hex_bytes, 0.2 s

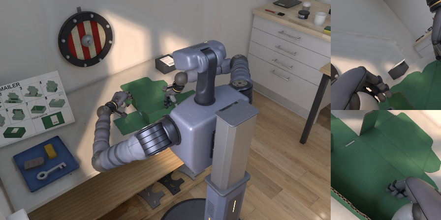R 4 1110 1365, 12 96 -24, -58 26 77, 95, tips 15 -7 124, 21 103 125, 4 103 125, -12 103 122, -28 102 103. L -240 1060 1371, 29 74 61, -33 68 -66, 16, tips 15 -31 124, 21 -62 126, 4 -62 125, -13 -63 122, -28 -65 109. Base. Camera 1143, -2 64 77, 100 3 0

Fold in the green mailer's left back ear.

8008008008008008000408008008008008008008008008008008008008008008007D39FF6AC85E7B5815D7080A7F2802800800800800800800800800800800800800800800800
